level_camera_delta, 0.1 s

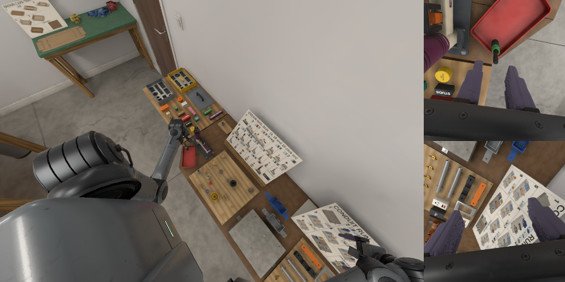R 514 664 -170, 0 100 0, 20 0 98, 94. L -193 891 395, 0 100 -1, -80 0 -61, 34. Base. Camera 1053, 0 91 40, 100 0 0

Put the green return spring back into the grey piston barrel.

R500500500 L499514499500500500500 B500500500
